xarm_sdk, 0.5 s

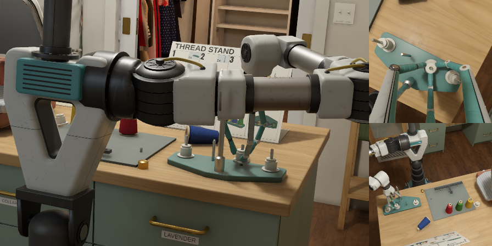R 485 -278 951, 26 13 -96, -6 -99 -15, 26, tips 0 -19 199, 18 10 199, -16 9 199. Base. Camera -1018 -604 1414, 92 30 -25, 32 -94 6
arm.set_servo_cartesian([485.0, -278.1, 951.0, -171.1, -14.1, -5.7])
arm.set_gripper_position(125)
arm.move_thumb(0.0, -18.8, 198.9)
arm.move_index(18.0, 10.5, 198.8)
arm.move_middle(-15.6, 9.3, 198.8)
base.move(0.0, 0.0, 0.0)

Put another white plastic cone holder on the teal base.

arm.set_servo_cartesian([484.9, -278.1, 940.7, -171.1, -14.2, -5.7])
arm.set_gripper_position(53)
arm.move_thumb(0.0, -12.8, 197.4)
arm.move_index(8.1, 4.0, 195.8)
arm.move_middle(-9.5, 8.1, 197.3)
